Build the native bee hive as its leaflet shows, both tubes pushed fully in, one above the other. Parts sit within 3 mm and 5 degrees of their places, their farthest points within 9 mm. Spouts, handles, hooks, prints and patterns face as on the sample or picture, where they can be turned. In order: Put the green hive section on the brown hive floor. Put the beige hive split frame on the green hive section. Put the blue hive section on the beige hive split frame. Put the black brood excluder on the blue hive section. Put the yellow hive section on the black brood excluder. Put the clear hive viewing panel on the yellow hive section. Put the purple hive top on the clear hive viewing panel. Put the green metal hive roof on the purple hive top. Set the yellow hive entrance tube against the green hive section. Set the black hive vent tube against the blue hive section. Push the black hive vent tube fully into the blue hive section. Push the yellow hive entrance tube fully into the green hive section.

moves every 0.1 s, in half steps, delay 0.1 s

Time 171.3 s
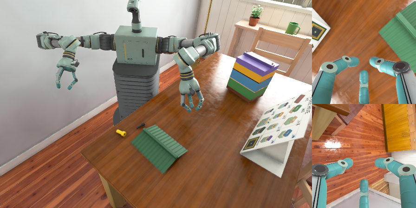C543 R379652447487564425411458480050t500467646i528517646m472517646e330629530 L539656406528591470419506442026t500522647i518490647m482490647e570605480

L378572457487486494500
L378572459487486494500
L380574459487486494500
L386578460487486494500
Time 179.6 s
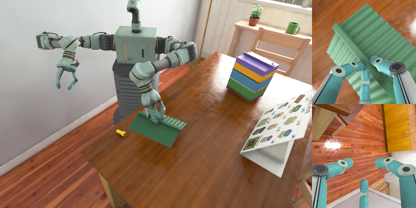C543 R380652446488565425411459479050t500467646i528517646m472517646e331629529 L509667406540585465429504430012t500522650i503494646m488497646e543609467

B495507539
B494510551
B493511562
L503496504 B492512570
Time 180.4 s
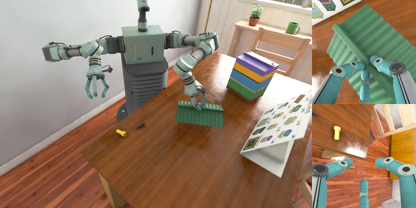C543 R442652427517565426426459447050t500467646i528517646m472517646e362629488 L576667439550585482461504408012t500522650i503494646m488497646e582609506

B491513573
B492512566
B493510557
B495508545
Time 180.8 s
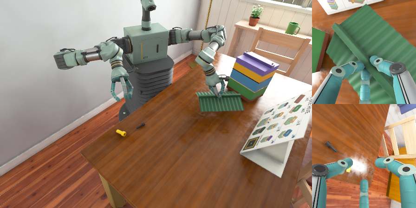C543 R470652427529564429436458436050t500467646i528517646m472517646e384629472 L600667461552585491477504403012t500522650i503494646m488497646e596609531

B497506533
B498503519
hold
hold
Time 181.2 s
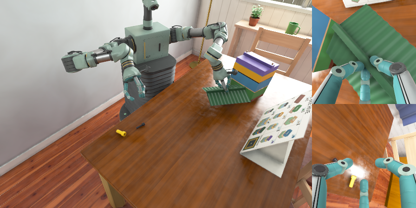C543 R481652428534565431440458431050t500467646i528517646m472517646e392629467 L609667471553585494483504401012t500522650i503494646m488497646e600610541

hold
hold
hold
L504476499500504500500
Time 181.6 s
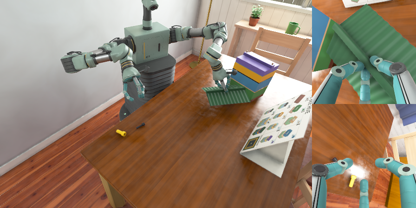C543 R480652428534564431440459432050t500467646i528517646m472517646e392629467 L608667470553585494483504401012t500522650i503494646m488497646e600609540

L509452492500510500500
L513418482500522502500
L518392475500530502500
L524374472500536502500
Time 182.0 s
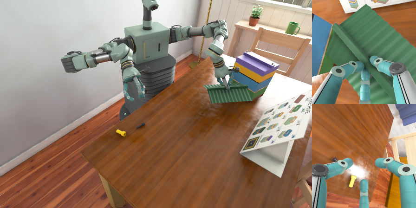C543 R480652428534564431440459432050t500467646i528517646m472517646e392629467 L610658467551585490474504403012t500522650i503494646m488497646e599605542

L526366472500540502500
L533362477500540502500
L538362484500542502500
L553366500500542502500
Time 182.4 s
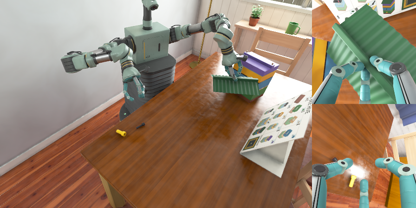C543 R480652428534564431440459432050t500467646i528517646m472517646e392629467 L614637462547586480454505411012t500522650i503494646m488497646e595596544

L566376520500542502500
L580394546500542500500
L590416569502540500500
L595442588502542500500
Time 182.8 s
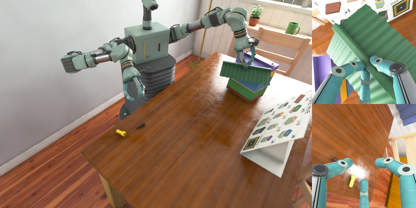C543 R480652428534564431440459432050t500467646i528517646m472517646e392629467 L625620467541587471435505424012t500522650i503494646m488497646e597591551

L599462600502542500500
L598480606502542502500
L595490610502540502500
L593494611502540502500
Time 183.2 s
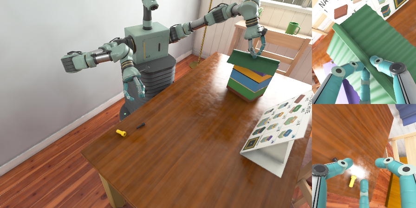C543 R480652428534564431440458432050t500467646i528517646m472517646e392629467 L641616482533587464420505441012t500522650i503494646m488497646e607592567

L593496611502540500500
L592498609502540500500
L587502603502538500500
L573508588502532500500
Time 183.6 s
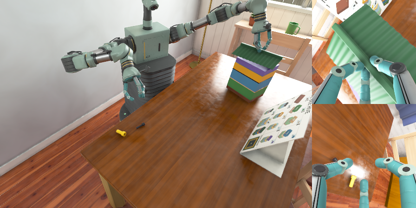C543 R480652428534564431440458432050t500467646i528517646m472517646e392629467 L656616499524588458409506459012t500522650i503494646m488497646e613595580

L553516566502522500500
L529514540502514500500
L511508520
hold
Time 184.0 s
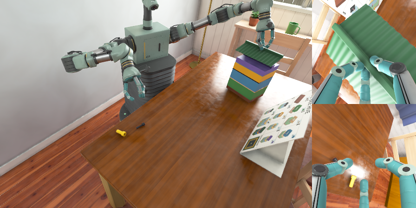C543 R480652428534564431440458432050t500467646i528517646m472517646e392629467 L663619507519588457405506469012t500522650i503494646m488497646e616598585

hold
hold
hold
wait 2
L494494501
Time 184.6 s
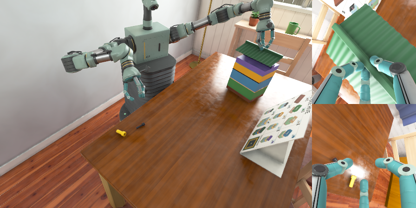C543 R480652428534564431440458432050t500467646i528517646m472517646e392629467 L663619507519588457405506469012t500522650i503494646m488497646e616598585

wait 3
L496494503
hold
hold
L496498503
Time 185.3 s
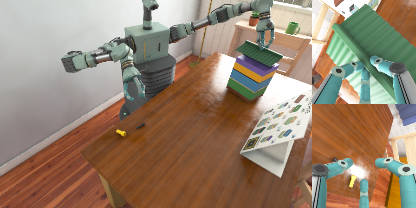C543 R480652428534564431440458432050t500467646i528517646m472517646e392629467 L663619507519588457405506469012t500522650i503494646m488497646e616598585

L496502501
L496506501502500502500
L498508500
L496510501
L496510501
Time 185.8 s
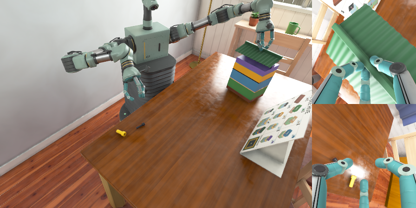C543 R480652428534564431440458432050t500467646i528517646m472517646e392629467 L663621507519589458405506470012t500522650i503494646m488497646e616599585

L496510503
L498510502
L498510502
L496512503
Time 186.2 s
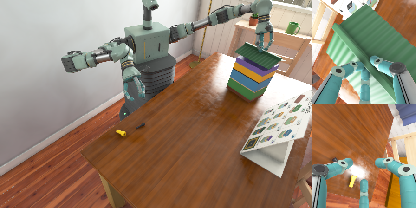C543 R480652428534564431440458432050t500467646i528517646m472517646e392629467 L663623507519589458405506470012t500522650i503494646m488497646e617600586

L496510503
hold
hold
hold
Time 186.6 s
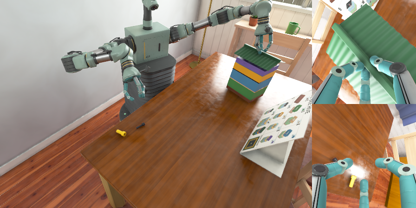C543 R480652428534564431440458432050t500467646i528517646m472517646e392629467 L662625507519589458405506470012t500522650i503494646m488497646e618601587

Lt500491497i503502500m503499500
Lt500498499i501500500m501500500
L497494505t500501500i501500500m499500500
L497490505t500503500i502500500m496500500
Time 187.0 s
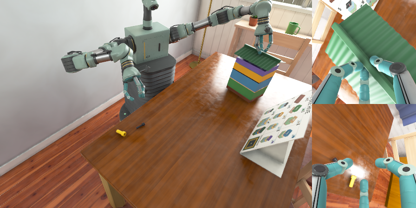C543 R480652428534564431440458432050t500467646i528517646m472517646e392629467 L662625507519589458405506469013t500523650i504492646m489495647e618601587

L495484507t500504500i503499500m495499500
L493478507t500504499i507498500m495497500
L489468510500498500500t500507497i516493500m489492500
L486458514499494504500t500506497i519493500m489491500
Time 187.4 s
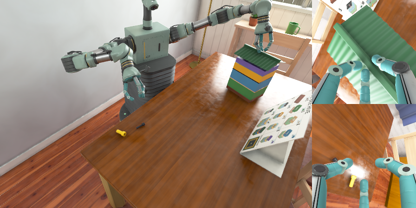C543 R480652428534564431440458432050t500467646i528517646m472517646e392629467 L662622508519589458405506469025t500528649i510490646m483493647e617600587

L482456515498484511500t500503498
L480462515497472519500t500500499
L478470514498464523500m498498500
L476474514496458525500
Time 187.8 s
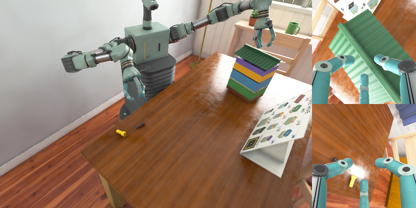C543 R480652428534564431440458432050t500467646i528517646m472517646e392629467 L659616510517590459409498458044t500531647i525484646m474486647e615596586

L474478512496456527500t500499500
L472480515496456527500
L472482515498456527500
L472482515498456527500
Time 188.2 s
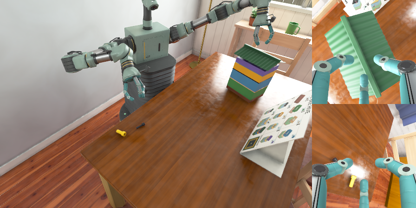C543 R480652428534564431440458432050t500467646i528517646m472517646e392629467 L655613512513591461423485438044t500530647i525484646m474485647e614594586

L470484513498456527500
L470482513498456527500
L472482513500456524500
L472482513500458524500
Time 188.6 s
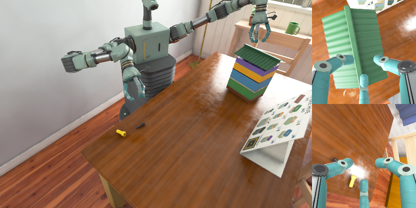C543 R480652428534564431440458432050t500467646i528517646m472517646e392629467 L650610514509593463446473420044t500530647i525484646m474485647e613592587

L475486510501464520500
L479488509501472516500
L485492506500482510500
hold
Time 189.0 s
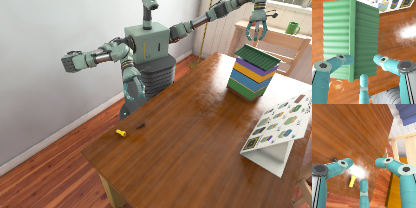C543 R480652428534564431440458432050t500467646i528517646m472517646e392629467 L647609515506593465461470413044t500530647i525484646m474485647e612591587

L497498505500496502500
L498498502
hold
hold
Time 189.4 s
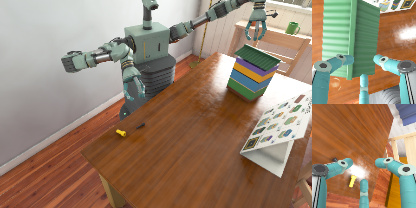C543 R480652428534564431440458432050t500467646i528517646m472517646e392629467 L647609515506593465463470412044t500530647i525484646m474485647e612591587

B501498496
B503493483
B506486465
B508479448
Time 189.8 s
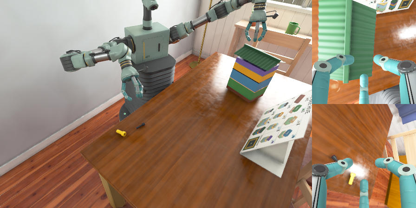C543 R472651427530564430437458435050t500467646i528517646m472517646e385629469 L643609506504593464459469414044t500530647i525484646m474485647e610591578

B510473438
B511471433
B511473436
B509477444
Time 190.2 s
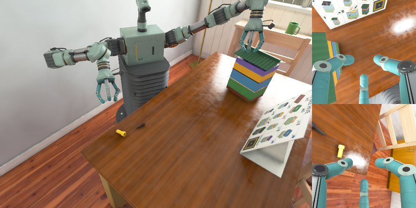C543 R435653421517565426426459447050t500467646i528517646m472517646e359629480 L617609467498594465443470423044t500530647i526484646m474485647e601591546

B506483458
B503490476
B502496488
B505495483
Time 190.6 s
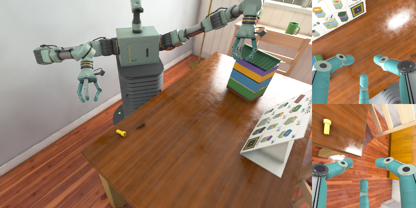C543 R419652423511564424422459454050t500467646i528517646m472517646e348629487 L604609453495593465437470429044t500530647i526484646m474485647e594591532

B510490466
B515483449
B518479438
L488494498 B519477434
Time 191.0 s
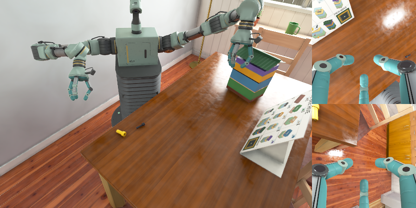C543 R398652424500565424416458464050t500467646i528517646m472517646e334629497 L585609429490593466428469437044t500530647i526484646m474485647e584591509

B517478436
B515481444
B511486457
B507492474
